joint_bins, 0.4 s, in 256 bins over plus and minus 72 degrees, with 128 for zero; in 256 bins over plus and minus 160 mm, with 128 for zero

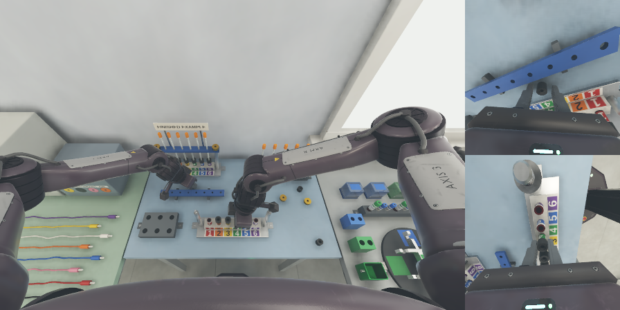R joints 84 20 -119 106 -52 -13 -98, 356 -17 924, 0 15 -99, -100 0 0, 20. L joints 68 42 -106 83 -39 -15 95, 534 187 867, 27 -15 -95, 50 86 0, 38. Torso joints 884. Base. Head 0 52. Camera 133 2 1587, 61 0 -79, 0 -100 0

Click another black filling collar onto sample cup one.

128 128 128 128 128 128 128 82 128 128 128 127 128 128 128 29 128 128 128 128 128 128
